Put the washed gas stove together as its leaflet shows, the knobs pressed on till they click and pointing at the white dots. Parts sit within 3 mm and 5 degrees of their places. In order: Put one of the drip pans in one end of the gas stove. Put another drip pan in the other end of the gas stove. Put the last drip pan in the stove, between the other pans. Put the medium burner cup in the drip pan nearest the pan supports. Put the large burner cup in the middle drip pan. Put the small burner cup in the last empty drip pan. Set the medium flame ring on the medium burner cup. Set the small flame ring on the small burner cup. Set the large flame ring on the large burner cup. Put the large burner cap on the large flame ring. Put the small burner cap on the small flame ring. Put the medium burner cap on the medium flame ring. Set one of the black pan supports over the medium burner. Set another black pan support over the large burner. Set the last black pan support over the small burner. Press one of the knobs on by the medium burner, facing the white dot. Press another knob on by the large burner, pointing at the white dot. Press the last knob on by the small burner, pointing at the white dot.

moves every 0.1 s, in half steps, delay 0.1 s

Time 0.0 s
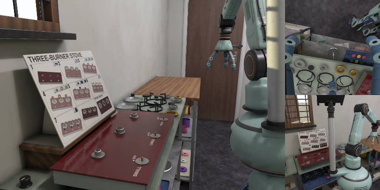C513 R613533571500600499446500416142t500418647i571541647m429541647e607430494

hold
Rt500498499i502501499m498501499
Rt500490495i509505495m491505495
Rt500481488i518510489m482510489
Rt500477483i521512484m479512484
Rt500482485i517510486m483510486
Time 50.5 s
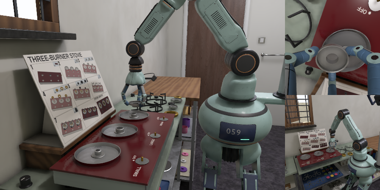C513 R492569506500600501467501406062t500461646i533519646m466519646e552444495

R494516461
R497520486
R499514497
hold
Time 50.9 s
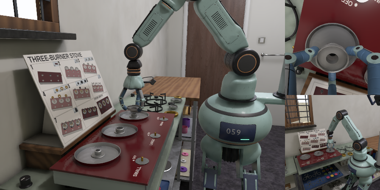C513 R491572500500600500467500406062t500461646i533519646m466519646e550446493

hold
hold
R501500503
R501504503
R500506500
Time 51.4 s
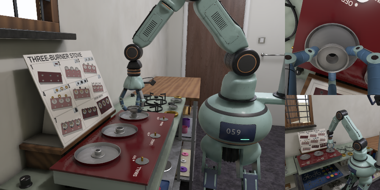C513 R491572500500600500467500406062t500461646i533519646m466519646e550446493

R500506500
R500506500
R500510500
R500510500
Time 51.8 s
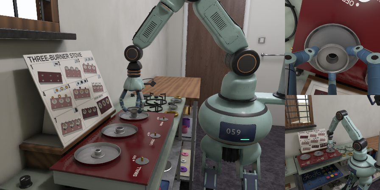C513 R491574500500600500467500406062t500461646i533519646m466519646e550446493

R500510500
R500510500
R500512500
R500512500
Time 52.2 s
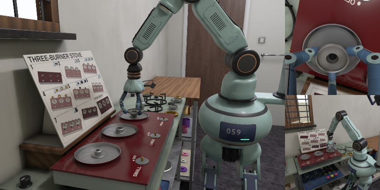C513 R491576500500600500467500406062t500461646i534519646m466519646e548448493

R500508500
Rt500507498i492495498m508495498
Rt500501500i500500501m501500500
Rt500498500i502501500m498501500
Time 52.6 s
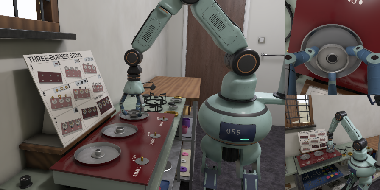C513 R491578500500600500467500406063t500460646i534519646m465519646e547448493

Rt500496500i503502500m497502500
R500502500t500492500i506504499m494503500
Ri506504500m494504500
Rt500496500i504502500m496503500
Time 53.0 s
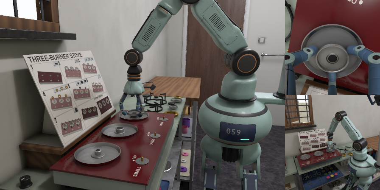C513 R491578500500600500467500406074t500455647i538522646m461522646e547449493

hold
hold
hold
R502484501
R504468506
